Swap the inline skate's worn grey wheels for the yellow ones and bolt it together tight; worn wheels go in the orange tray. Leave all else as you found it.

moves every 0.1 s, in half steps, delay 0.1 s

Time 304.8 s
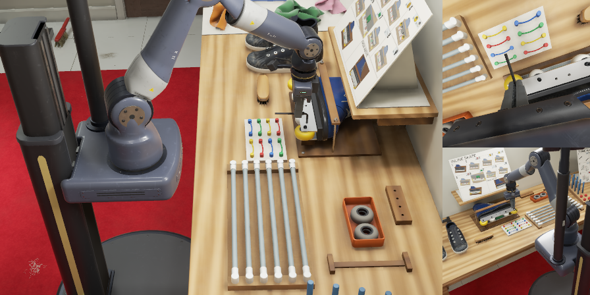C539 R545758599495600501505499600004e483648582

hold
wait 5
R491500488
R487500480
R489502484
R496502495
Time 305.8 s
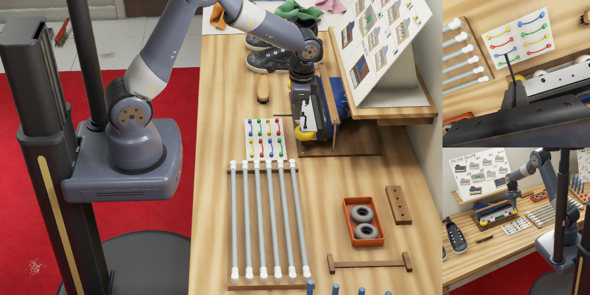C539 R543759596495600501506499600004e482648581

R498504499
R498504499
R498504499
R498506499
hold
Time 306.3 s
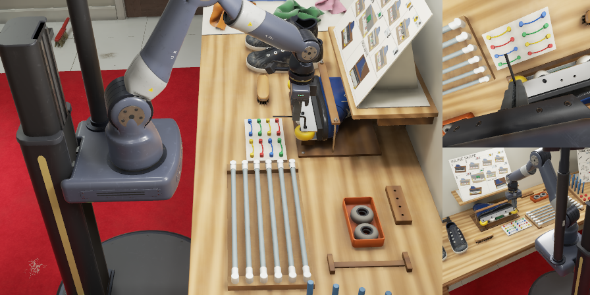C539 R543759596495600501506499600004e482648580

hold
R498508499
R500508500500502500500
R500508503502514501500
R501508506502530504500
R502508507502538504500
R502508507500542503500
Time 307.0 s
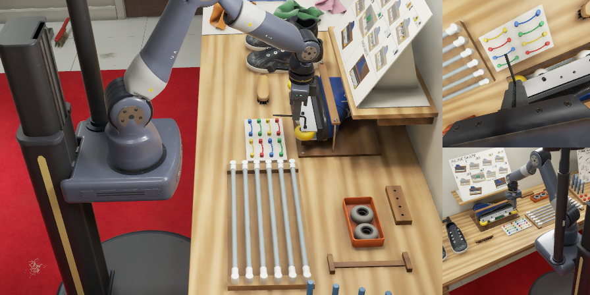C539 R543759597495600502517499599004e483648580

R504508508502544501500
R503506510502544501500
R504506508500544500500
R504506508500544500500
R504506508502542501500
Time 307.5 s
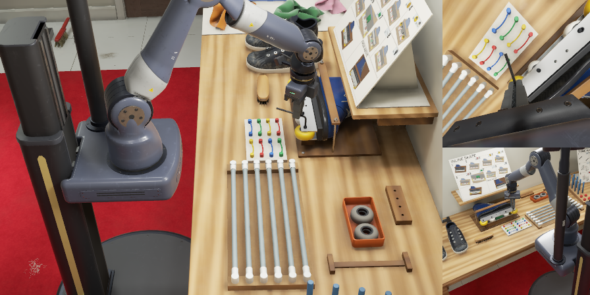C539 R545759599496600505554498584004e483648581

R505506506502542501500
R505506506500544500500
R506506505500544500500
R506506505502544501500
R508506503502544501500
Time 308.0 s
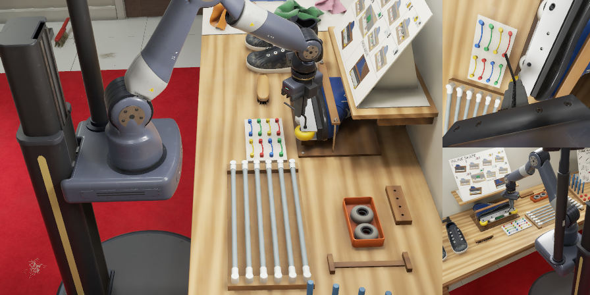C539 R547759601498600506583498555004e484649582

R509506504502550501500
R510506503500556500500
R512506501500558500500
R513504500503558500500
R512504497503560500500
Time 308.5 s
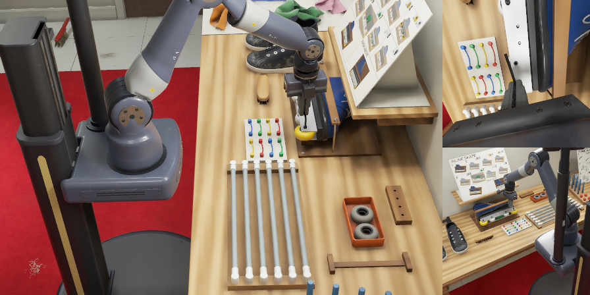C539 R549759602501600506599498510004e485649582

R512506497500560500500
R511506496500560500500
R509506494500556500500
R506504495500534500500
R502504497500512500500
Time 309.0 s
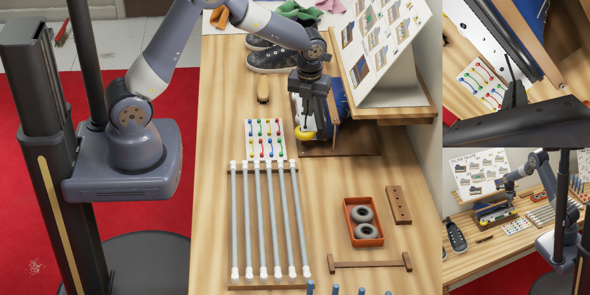C539 R553759602505600505590498457004e485650582

hold
hold
hold
R498504499501492498500
R496502499501486498500
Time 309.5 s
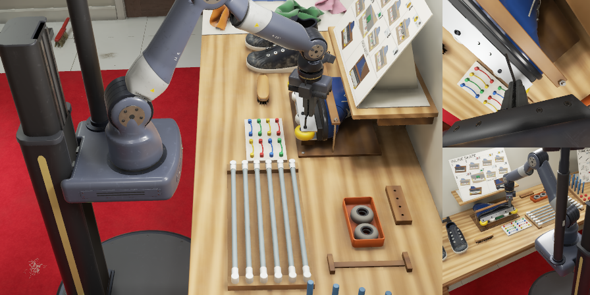C539 R553760601505600505588498453004e486650582

R496502499500486500500
R496500499500490500500
R498494499
R497490500500492500500
R490492500500464500500
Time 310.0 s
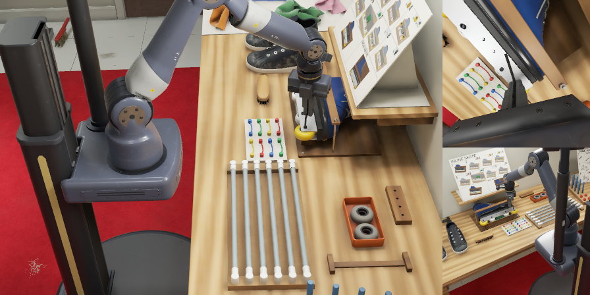C539 R553759602504600506592498461004e485650582

R483498502500432500500
R479502502500418500500
R478502499500416500500
R479500494501416498500
R482500491501418498500
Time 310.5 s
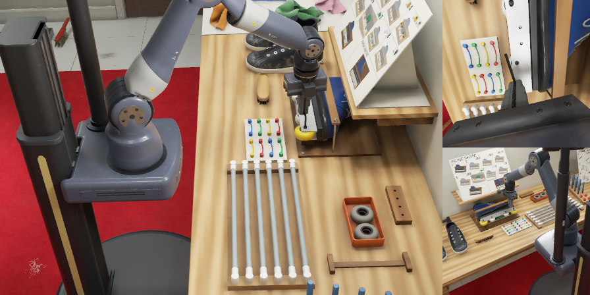C539 R548758602500600507596498526004e484649582

R486502492500436500500
R489502494499458502500
R495502496500478500500
hold
R498504499
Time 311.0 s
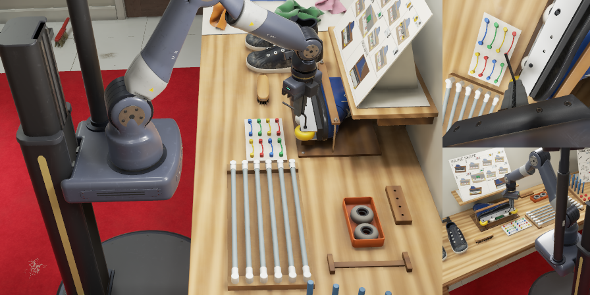C539 R546758601497600506576498565004e483648581

R498506499
R498506499
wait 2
R498502499
hold
R498504499
R497504500
hold
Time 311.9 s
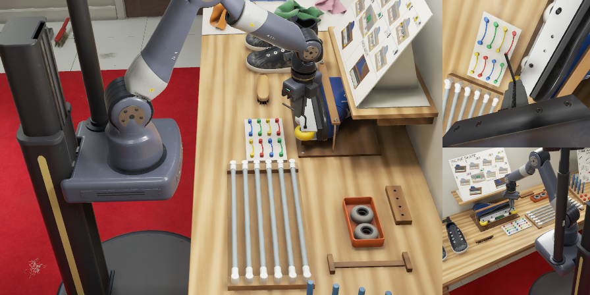C539 R546759601497600506576498565004e484649581

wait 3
R498506499
R500506500502502501500
R500506503502512501500
R502506504502526501500
R506506505502538501500
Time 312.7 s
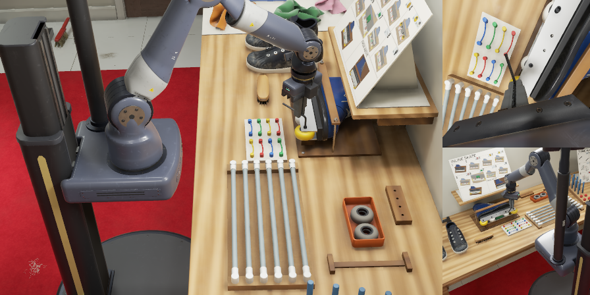C539 R546760601498600506579498562004e484649581

R508502506502546501500
R509500504500550500500
R509502504501550498500
R509500502501548498500
R509500502502548501500
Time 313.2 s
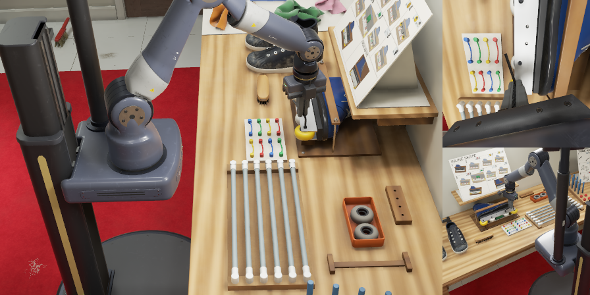C539 R549760602500600506597498524004e485649582

R510500500502550501500
R510502500500550500500
R510502497500550500500
R510500497501550498500
R509500494501550498500
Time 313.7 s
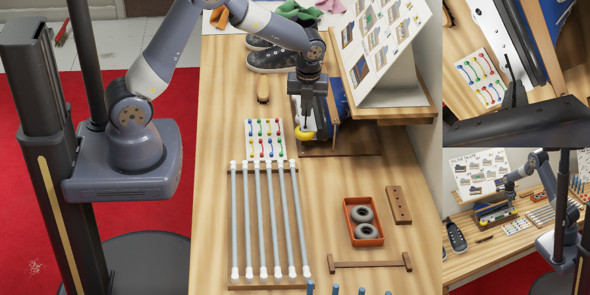C539 R552760602503600506598499479004e486650582

R509502494500548500500
R505502496500530500500
R501502498498512499500
hold
hold
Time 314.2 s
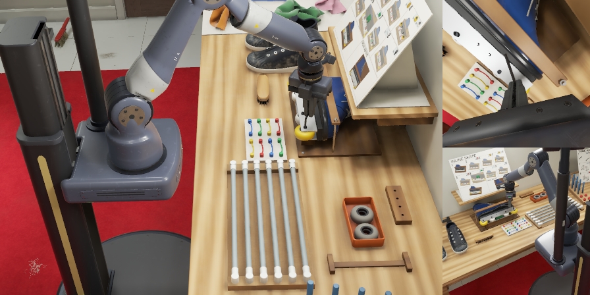C539 R553760601505600506587498450004e486650582

hold
R494502501500484500500
R490500503500466500500
R492500501500470500500
R494498501500486500500
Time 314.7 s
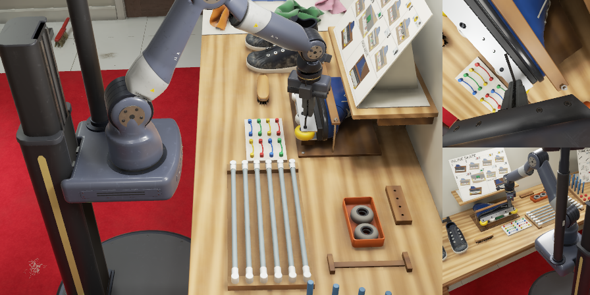C539 R553760602505600506593498464004e485650582

R497494500
R496492499502494501500
R490494500502464501500
R484498501500432500500
R480500500500416500500
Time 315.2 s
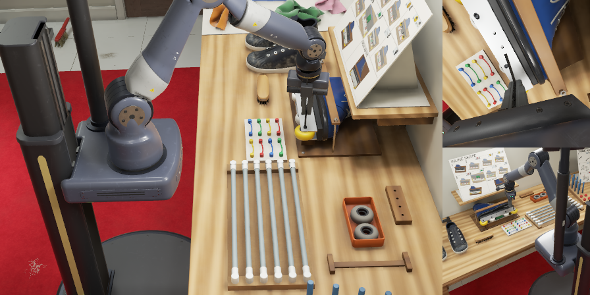C539 R551759602502600507599498486004e485650582

R478502496501414498500
R480502493501416498500
R482500491500418500500
R486500492500436500500
R490502493500458500500
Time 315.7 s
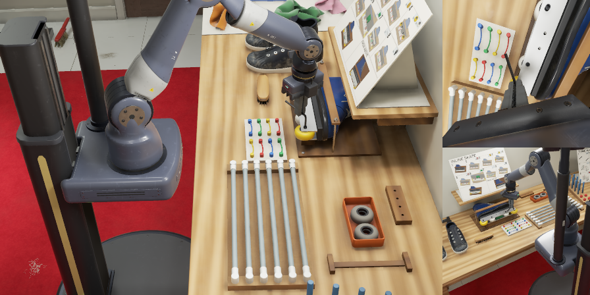C539 R546758601497600506580498560004e483649581

R494502495500478500500
R497502498
R498504499
hold
R498506499
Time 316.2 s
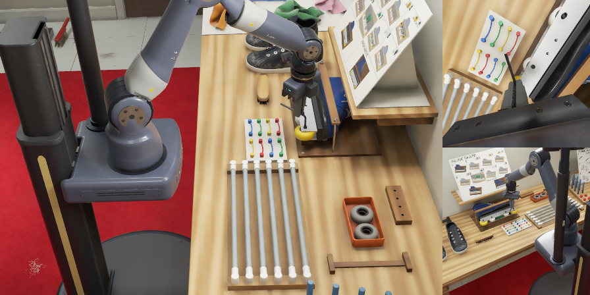C539 R545759600497600506571498570004e483648581

hold
R498504499
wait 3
R498506499
hold
R500506500500502500500
R500506503502514501500
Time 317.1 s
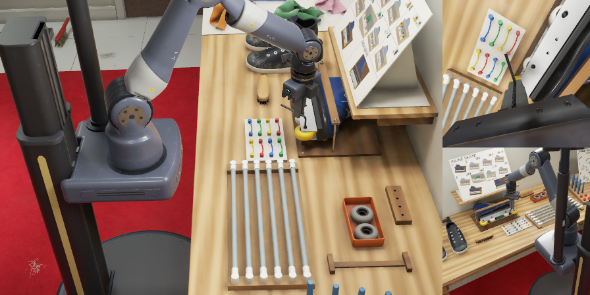C539 R545760600497600506571498570004e483649581

R504506505502526501500
R506504505500538500500
R508500506501548498500
R509500504501552498500
R509500504500554500500
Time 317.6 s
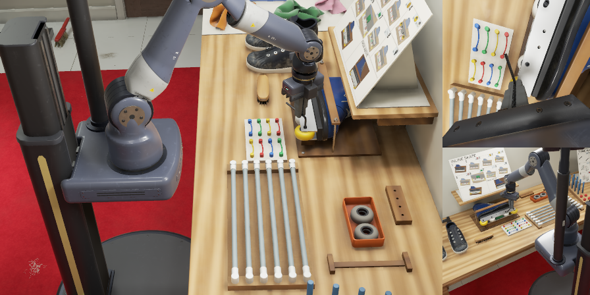C539 R547760601498600506588498548004e484649582

R512500504500556500500
R512500501501552498500
R509500502501540498500
R506502499500528500500
R506502499500522500500
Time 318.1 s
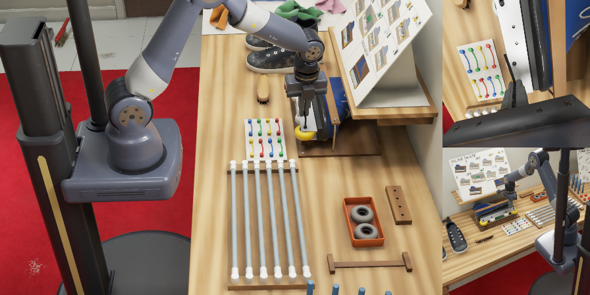C539 R550760602501600507600498507004e485650582

R506502499498522499500
R506502499500522497500
R506502499501522498500
R506502499501522498500
R508502499500524497500
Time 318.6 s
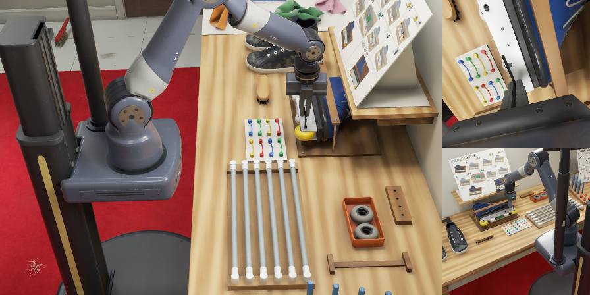C539 R550760602502600507600499490006e485650582

R510502497500524497500
R511502498500522497500
R514502498500524497500
R514502498500524497500
R500502500500494500500
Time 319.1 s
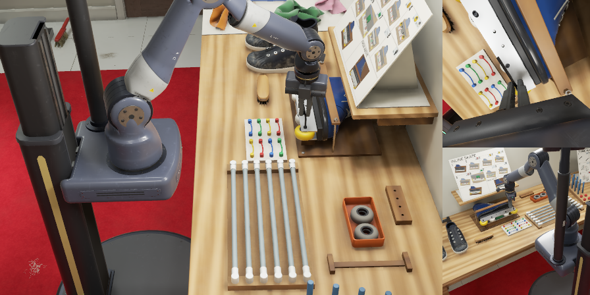C539 R550760602502600506597500474009e485650582

hold
hold
R501502498
hold
R504502498501510498500
R512502497501520496500
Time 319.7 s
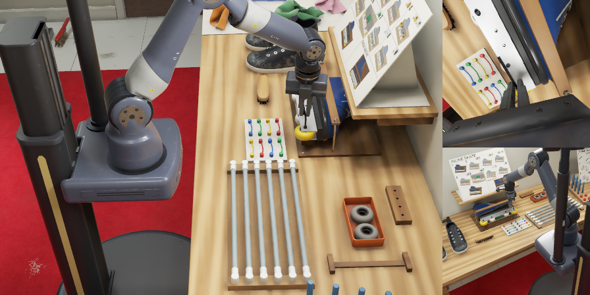C539 R550760602501600506598500479008e485650582

R519500494501528496500
R522500494501532496500
R522500494500530493500
hold
hold
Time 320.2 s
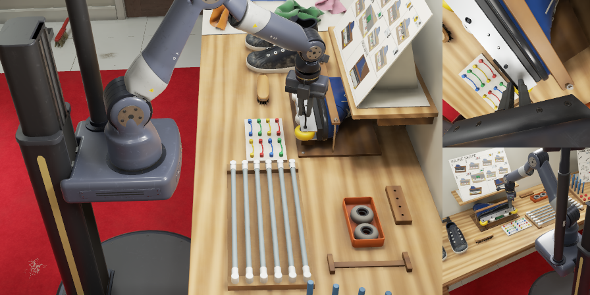C539 R550760602502600506593501463012e486650582

hold
hold
hold
R517500498499488494500
R514500498500468493500
R510500500500460493500
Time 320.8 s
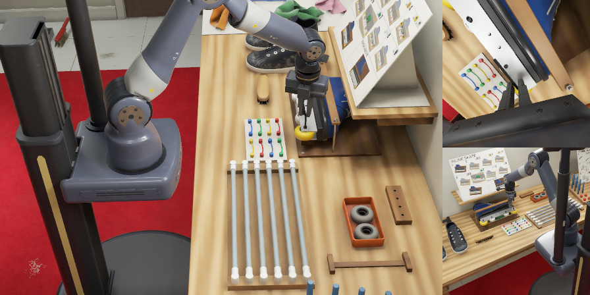C539 R550760602501600507595501470010e486650582

R506500499500460493500
R501500498499458494500
R497500498500460497500
R497500498500472497500
R497498498500486497500
